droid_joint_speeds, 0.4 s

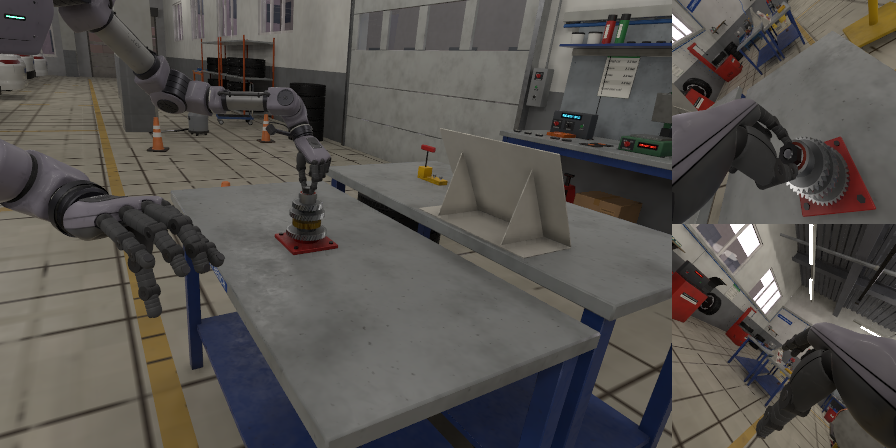R joints -8 2 120 145 36 -149, 536 -239 259, 66 -27 -70, 68 -19 71, 96, tips 15 -12 123, 26 105 124, 5 106 125, -16 106 122, -40 102 103. L joints 8 48 83 73 -65 -45, 479 517 167, 0 1 -100, -82 57 1, 14, tips 14 -25 124, 22 -64 125, 5 -43 64, -12 -41 57, -27 -39 53. Torso joints 593. Base. Camera 768 -604 484, -17 92 -34, 98 20 7

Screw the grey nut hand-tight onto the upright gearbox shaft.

[0.00, 0.00, 0.00, 0.00, 0.00, 0.00, 0.00, 0.000, 0.000, 0.000, 0.000, 0.000, 0.000, 0.000, 0.000, 0.000, 0.000, 0.000, 0.000, 0.000, 0.000, 0.000, 1.04, -0.40, -1.21, -0.34, -1.35, -2.05, 1.00, 0.000, 0.000, 0.000, 0.000, 0.000, 0.000, 0.000, -0.001, -0.004, 0.000, -0.001, -0.003, 0.000, -0.002, -0.003, 0.000, 0.000, 0.000, 0.000]
